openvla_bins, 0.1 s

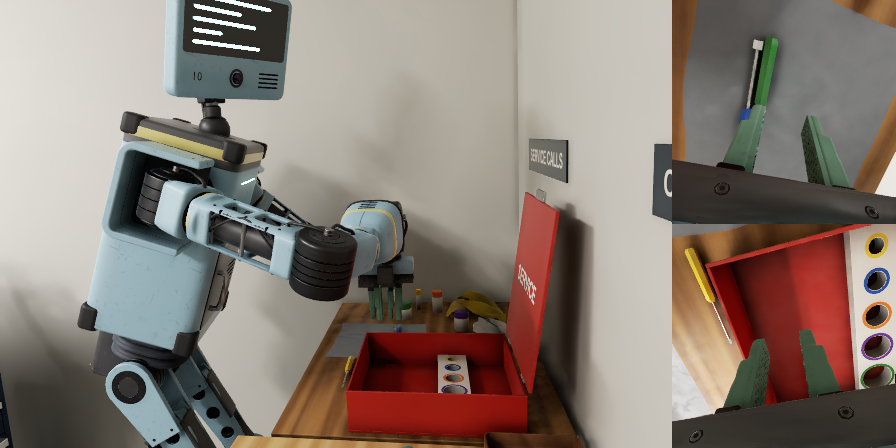R 115 192 1122, 7 98 16, 98 -4 -20, 28. L 119 234 1360, 4 100 4, -98 3 20, 34. Base. Camera 1285, -6 -99 -16

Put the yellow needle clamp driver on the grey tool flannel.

128 128 128 128 128 128 65 116 128 118 117 129 130 78 128 128 128
